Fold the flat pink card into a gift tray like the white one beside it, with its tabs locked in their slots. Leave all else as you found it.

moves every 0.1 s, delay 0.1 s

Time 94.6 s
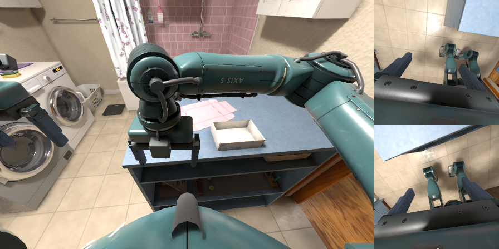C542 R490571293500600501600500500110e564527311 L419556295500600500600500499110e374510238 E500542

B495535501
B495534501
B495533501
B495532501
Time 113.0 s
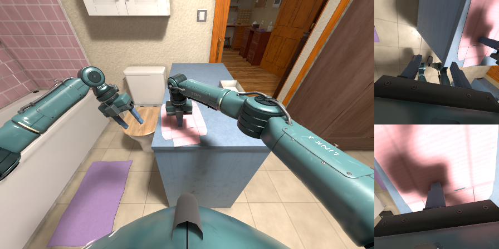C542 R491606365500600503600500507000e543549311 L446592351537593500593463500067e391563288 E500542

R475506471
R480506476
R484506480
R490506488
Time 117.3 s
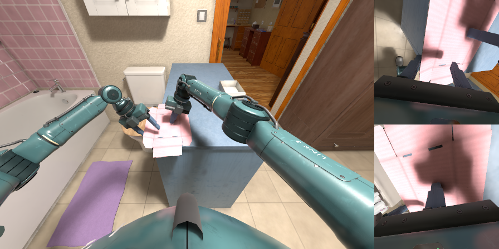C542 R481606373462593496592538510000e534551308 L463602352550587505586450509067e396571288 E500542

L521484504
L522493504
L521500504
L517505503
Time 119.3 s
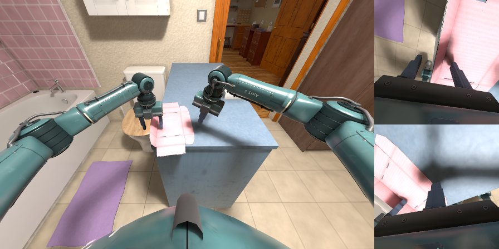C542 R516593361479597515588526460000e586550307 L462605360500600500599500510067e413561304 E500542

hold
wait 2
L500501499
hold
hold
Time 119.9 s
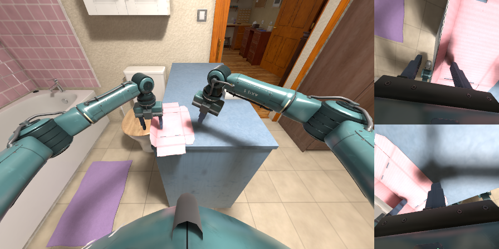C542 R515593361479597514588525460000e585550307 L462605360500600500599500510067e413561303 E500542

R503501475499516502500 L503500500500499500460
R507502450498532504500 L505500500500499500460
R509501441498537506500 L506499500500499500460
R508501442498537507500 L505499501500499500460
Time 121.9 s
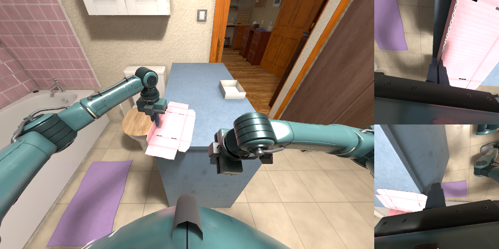C542 R523595310483594531495530405000e606558293 L467600360500600500598500479001e416558305 E500542

L512500504500534500500
L515500504500536500500
L518500503500536500500e514493506
L521500503500536501500e517492506
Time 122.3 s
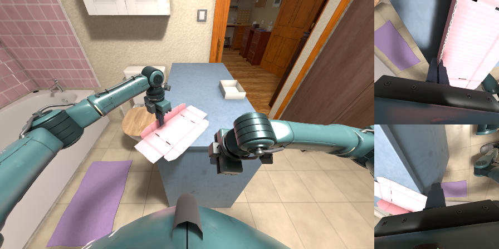C542 R523595310483594531495530405000e606558293 L472600362501600500574500433001e421557307 E500542

L523500502500535500500e519493507
L524501500500533500500
L523503499500530500500
L522505499500527500500
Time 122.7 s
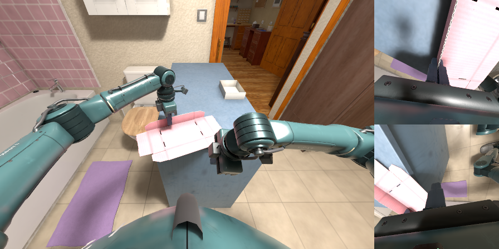C542 R523595310483594531495530405000e606558293 L482600362500600500531500405001e428554310 E500542

L520507498500522500500
L515509498500517500500
L508509498500509500500
L502507500
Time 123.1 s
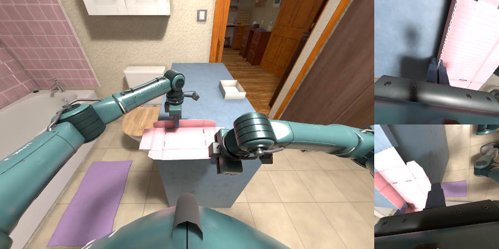C542 R523595310483594531495530405000e606558293 L490604361500600500501500400001e435555311 E500542

L500504500
hold
hold
R497504500 L500501500500500501540
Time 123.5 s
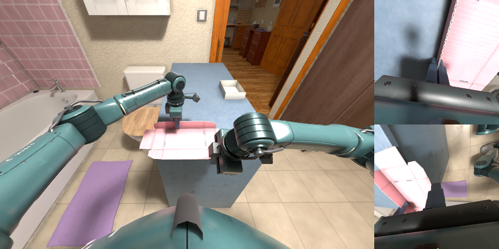C542 R523595310483594531495530405000e606558293 L490605362501600500501500400001e435555311 E500542

R494507501501500499500 L500501500500500501540
R493509501503501499500 L500501500500500500540
R493509500503501499500 L500499499500500499540
R493509500502500499500 L501498498501500497540
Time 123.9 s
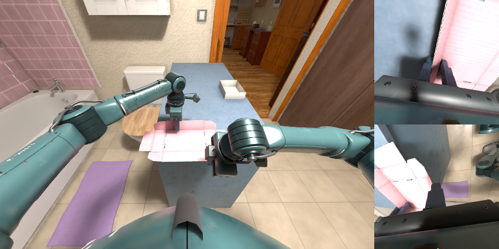C542 R520598311484593533495533406000e603559295 L490605361500600500500500400026e435555311 E500542

R493509501502500499500 L502498497503500494540
R493508501502500499500 L502499496504499490540
R493508500502500499500 L503498495505499487537
R493509500502500499500 L503498495505499488500
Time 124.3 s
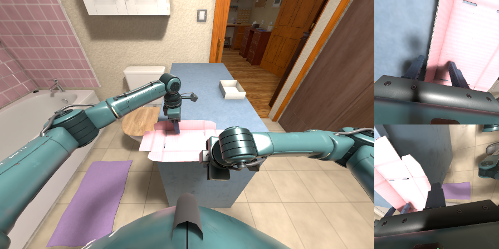C542 R517602311486592536495536407000e599562297 L491604360512599505501505400062e429558309 E500542

R494509501502501500500 L503500497503499491500
R496505501502500500500 L502506499
R499501500501500500500 L500511500500500499500
L500509499
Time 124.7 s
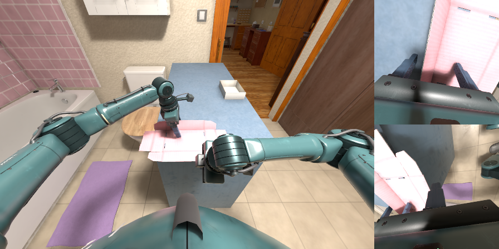C542 R515605311487591539495538408000e596564298 L492605359522597509503508400086e423562307 E500542

hold
hold
R496511505503500500500 L499510500
R492521510505499500500 L499513500
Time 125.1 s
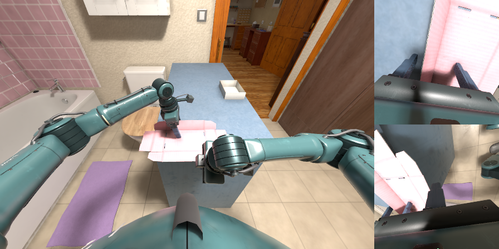C542 R514607312487590541495540409000e596565298 L492606359523597508503508400086e423562307 E500542

R494521516504499500500 L499514499
R498515520
R500500514
R500485506
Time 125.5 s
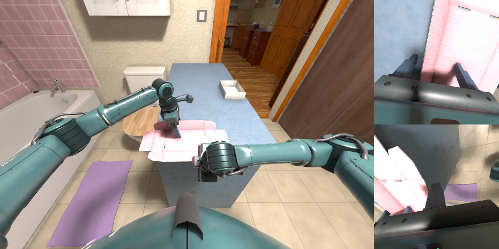C542 R513613318487589544495543410000e595568297 L492606359523597507503507400085e423563307 E500542

R500475506
R499471511 L499513500502500501500
R499476517
R499484522
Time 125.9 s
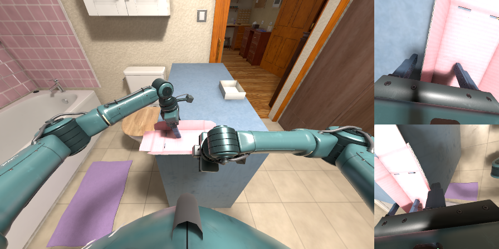C542 R513602322487589543496543410000e595563300 L492606359523597507503507400085e423563307 E500542

R500492524
R500500523
R500505519
R500507514
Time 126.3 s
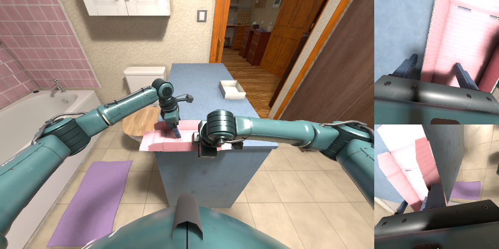C542 R513600331486589543495543410000e595560301 L492606359523597507503507400085e423563307 E500542

R500506508
R501503502
R504498489498500503500
R509494477495500506500
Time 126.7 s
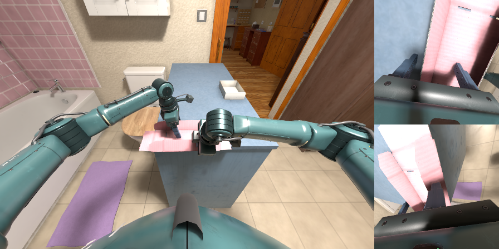C542 R513600331485589543495542410000e596561300 L492606359523597507503507400085e423563307 E500542

R519497468492499510500
R528503466489497514500
R532507479485495516500
R531507495483494516500
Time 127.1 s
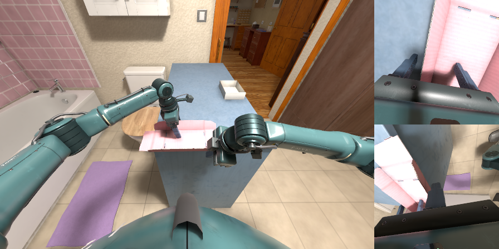C542 R522601319469590530492529405000e609562290 L492606359523597507503507400085e423563307 E500542

R526506503484494514500
R520505508487495511500
R509504525492496506500
R500503541
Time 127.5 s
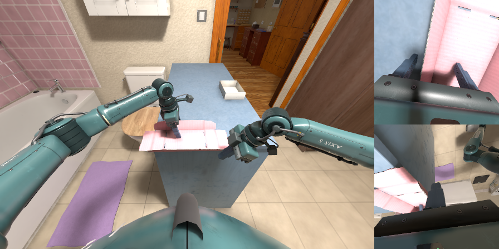C542 R533603321450586508497508400000e622560275 L492606359523597507503507400085e423563307 E500542

R492499539498499498500e478500529
R488496528497499495500
R483496519497498494500
R478497514496498493500
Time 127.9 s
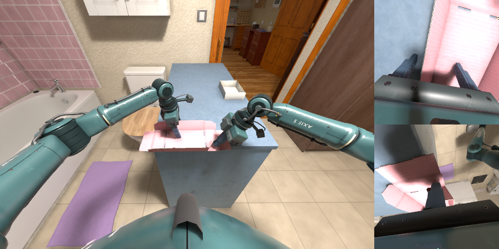C542 R529602336453588503500503400000e614560285 L492606359523597507503507400085e423563307 E500542

R477498508497498494500
R478499503499499495500
R483500501500500496500
R490500502
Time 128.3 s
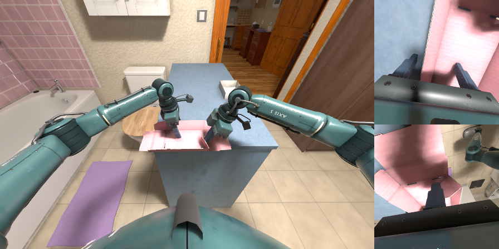C542 R519601338461592499502500400000e603559296 L492606359523597507503507400085e423563307 E500542

R508502507500500499500
R526503514500500500500
R536504522500501504500
R537506528500500507500
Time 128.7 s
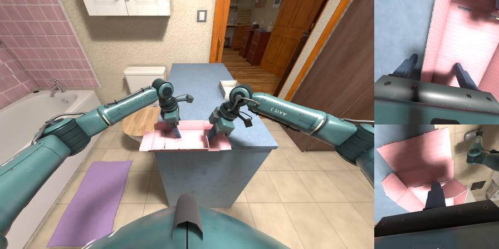C542 R525601342461592499502500400000e603559296 L492606359523597507503507400085e423563307 E500542

R534506535500500509500
R529505541499500508500
R518504544498499505500
R504503544497498501500
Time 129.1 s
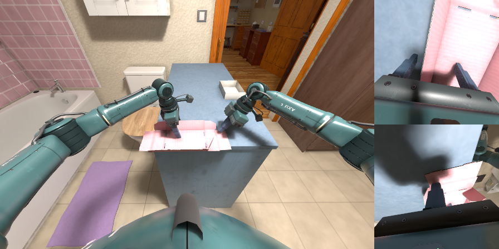C542 R539603358450587498502499400000e605560294 L492606359523597507503507400085e423563307 E500542

R490502535497498499500
R481501523497498499500
R481500506
R486500490
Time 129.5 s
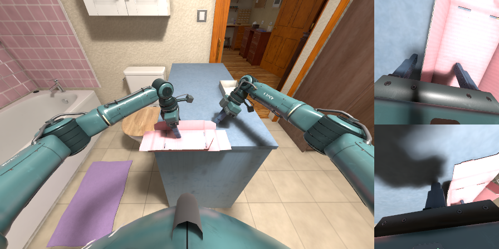C542 R534603370450586492505494400000e589558304 L492606359523597507503507400085e423563307 E500542

R493501476
R496501469
R495498470500501499500
R490495476502501497500
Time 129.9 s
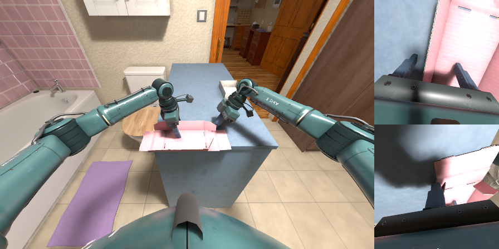C542 R531603360451587493505495400000e595560300 L492606359523597507503507400085e423563307 E500542

R483495482506503495500
R478496488511505494500
R477498494511505495500
R480499498509504496500
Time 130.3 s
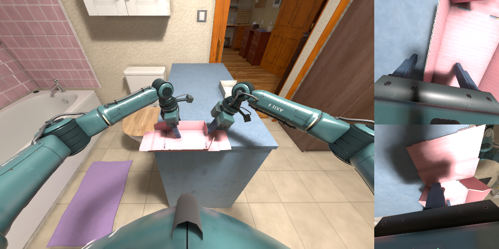C542 R522601352459591508498508400000e600559297 L492606359523597507503507400085e423563307 E500542

R482500501507503497500
R485500501504502497500
R491500501502501499500
hold
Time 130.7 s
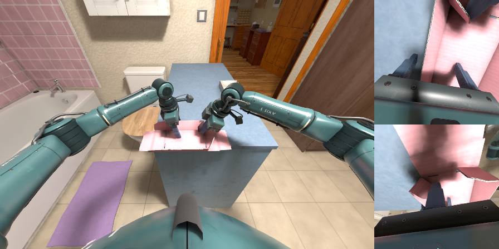C542 R516600352463591516495516401000e598559299 L492606359523597507503507400085e423563307 E500542

hold
hold
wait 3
R501502502
hold
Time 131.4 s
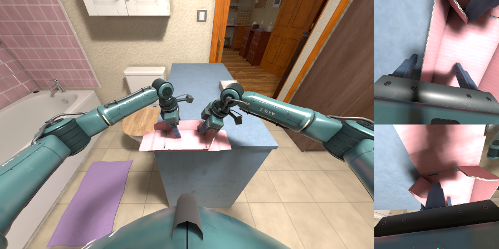C542 R516600352462591517495516401000e598559299 L492606359523597507503507400085e423563307 E500542

hold
hold
R516502495501500499500
R533503488502500498500
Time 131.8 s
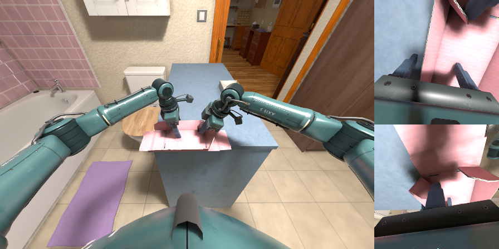C542 R517601352462591517495516401000e598559299 L492606359523597507503507400085e423563307 E500542

R538502478503501497500
R533501470504502496500e533493473
R522502461505502495500e529492474
R510506456507502495500
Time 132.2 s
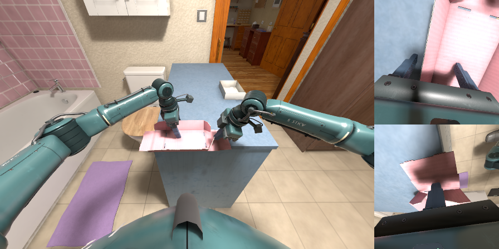C542 R532601341468592523494523403000e611557289 L492606359523597507503507400085e423563307 E500542

R501516462509503496500
R496525473509503496500
R494528488506502497500
R494525502503500498500
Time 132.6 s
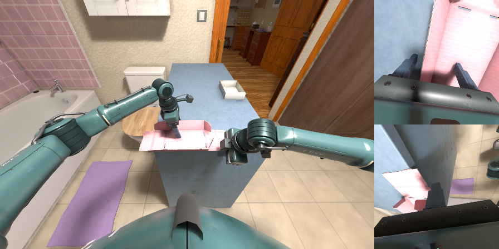C542 R533609326475590537492536407000e618559281 L492606359523597507503507400085e423563307 E500542

R497516512501500499500
R499504514500500501500
R498489510500500504500
R496477505500500506500
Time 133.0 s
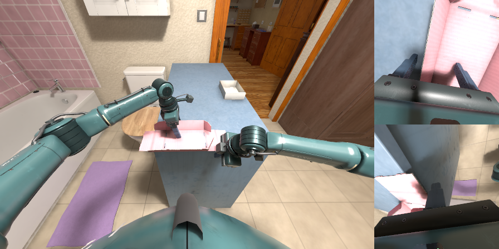C542 R531614330475589538491537408000e615563283 L492606359523597507503507400085e423563307 E500542

R493473504499500506500
R489474506498500505500
R486478510496499503500
R484482513495498501500
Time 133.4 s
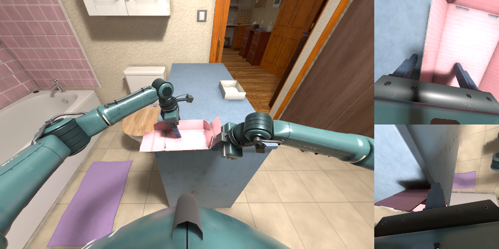C542 R528603331468588536489534407000e616560283 L492606359523597508503507400085e423563307 E500542

R482489512493497500500
R482496509492497500500
R486500506495498500500
R494502502
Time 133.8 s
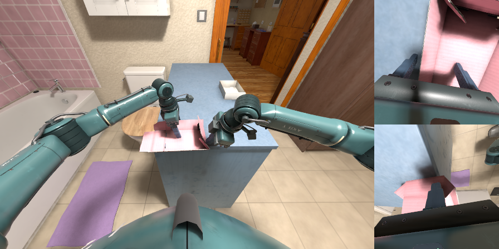C542 R521599336467591526492524403000e609558291 L492606359523597508503507400085e423563307 E500542

R508501497e510495493
R520500489e519493484
R525500476499500497500
R523499468498499493500
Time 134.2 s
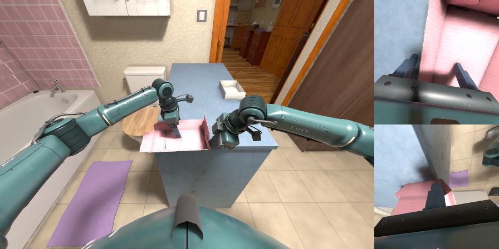C542 R526599332467591525493524403000e611556289 L492606359523597508503507400085e423563307 E500542

R513499479
R504500494499500498500
R501501500
hold
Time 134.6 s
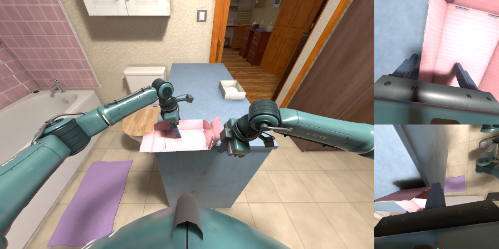C542 R531598324473593524495523403000e616554285 L492606359523597508503507400085e423563307 E500542

hold
R493485502496497498540 L498497501502501501460
R486472505493494496540 L496481502501500501460
R482476520492495497540 L490464503499498499460
R480487536492497498540 L484460498497496498460e488480501
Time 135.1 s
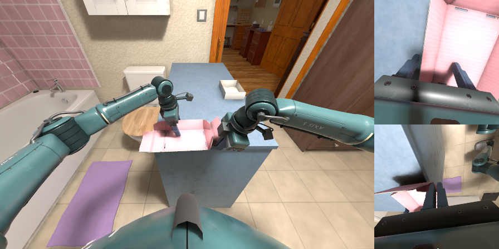C542 R528592325474595517500518402009e612552289 L491603359523597507503507400073e423561307 E500542

R477495552493498499540 L479473485498497497460
R473498562495499499540 L475489470500499496460
R468504560497499499540 L473497454502499495460
R465511553499499498540 L473499444503499494463
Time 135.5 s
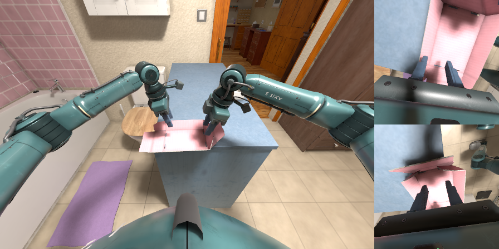C542 R518588346476597505504506400045e594549303 L483591353527596506507504400037e411557303 E500542

R471521535502500499540 L476503440503500492500
R480530518504501500537 L479507442502500491500
R492533506504501500500 L483513451502499491500e458504453
R498529502 L487519462502499491500
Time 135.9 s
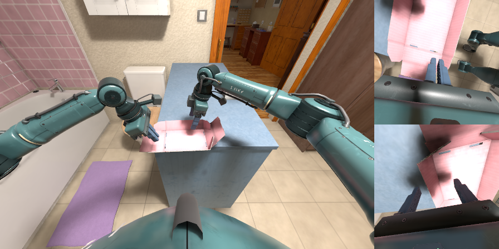C542 R506596362477597505504506400081e575551310 L472592328537592511509509401001e389562286 E500542

R500524500 L491527478500501492500
R500518500 L495531493498502493500
R500511500 L498523500498501496500
hold
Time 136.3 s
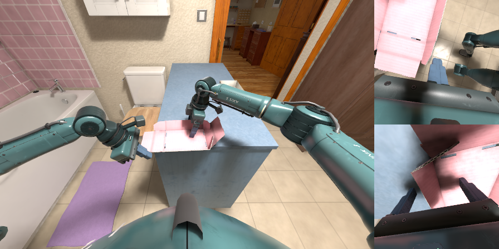C542 R505605362477597507504508400100e574555310 L468602318548587512510508401000e379564271 E500542

hold
L500500501
hold
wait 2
L500500502
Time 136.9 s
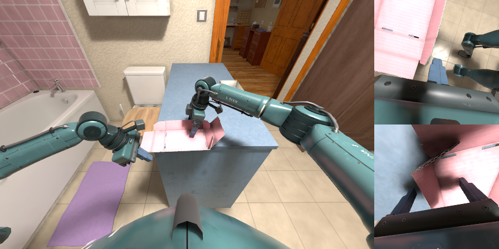C542 R505605362477597505504506400100e574555310 L468604318549586511510507401000e378565270 E500542

hold
hold
hold
R500513500 L501501522499500499500
R500515500 L501501541498501500500
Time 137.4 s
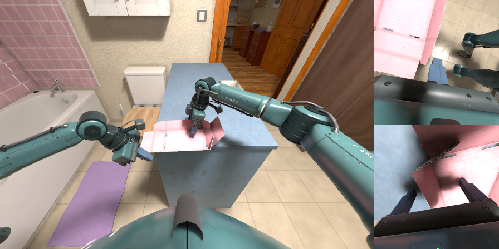C542 R505605362477597505504506400100e574555310 L468604318549586511510508401000e379565270 E500542

L505499539498502502500
L510496529498501504500
L516495520496501505500
L521496515495502506500
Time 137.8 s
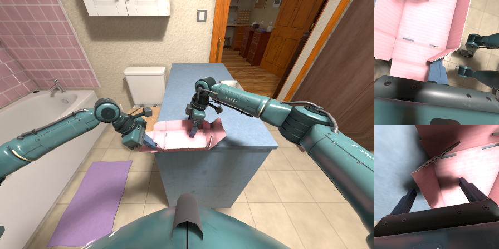C542 R505605362477597505504506400100e573555310 L470603333547588508508505400000e387567282 E500542

L523498509496502506500
L521499505498500505500
L517500503500500503500
L510501503500500502500
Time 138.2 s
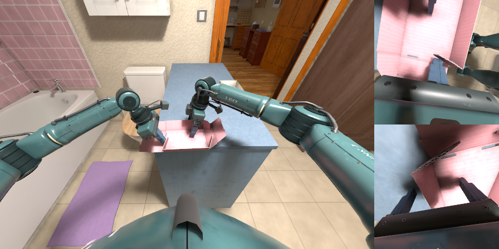C542 R505605362477597504504506400100e573555310 L479602337539592502506500400000e398567293 E500542

L491502507
L472503512
L462504518500500496500
L461505525500500492500e481497485
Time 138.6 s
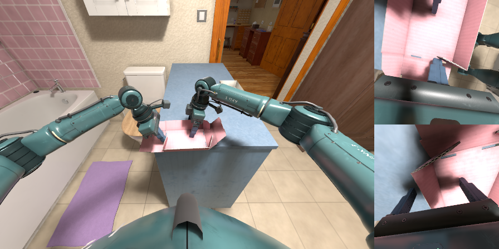C542 R505605362476597505504506400100e573555310 L476602340538593502506500400000e398566293 E500542

L463506532500500491500
L468504538500500492500
L480504542499501495500
L493502542497502498500
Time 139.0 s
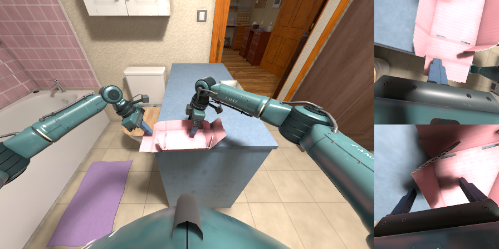C542 R505605362477597505504506400100e573555310 L460604353549587502506499400000e394566289 E500542

L508502535496502500500
L518501524497502500500
L519501507498501501500
L514500492
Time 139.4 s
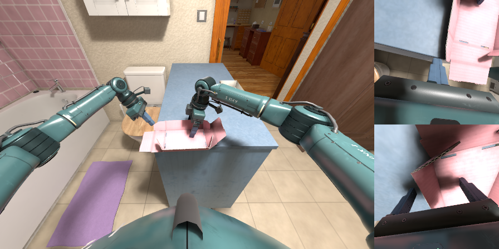C542 R505605362477597504504506400100e573555310 L462604368551586496502495400000e407564300 E500542

L509501478
L505501470
L507498471501500502500
L512495477502499504500
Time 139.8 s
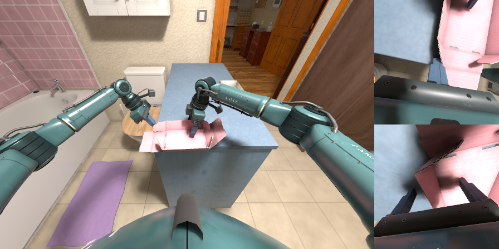C542 R505605362477597505504506400100e573555310 L466604359550587496502494400000e403566296 E500542

L519496484506496505500e492496496
L523497490511494506500
L524498496511495506500
L522499501508496505500
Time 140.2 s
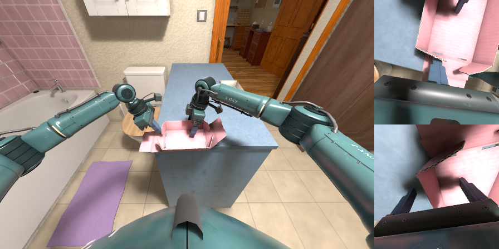C542 R505605362477597505504506400100e573555310 L474602351543590508508505400000e399565294 E500542

L517500503506497504500
L510501501505498503500
L491501494503499503500
L472502486502500503500
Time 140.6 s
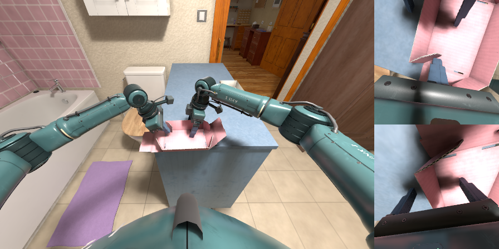C542 R505605362476597505504506400100e573555310 L481602351536591519512516402000e402565296 E500542

L464503477503499503500
L468502468504498504500
L480503460505498505500
L493506457507498505500
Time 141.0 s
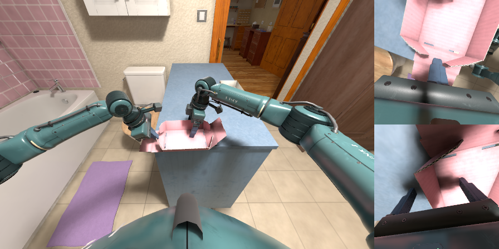C542 R505605362477597505504506400100e573555310 L468602341531592525513522403000e389564286 E500542

L502517464509497505500
L506526474509497505500
L506528489506498504500
L505525503503499503500
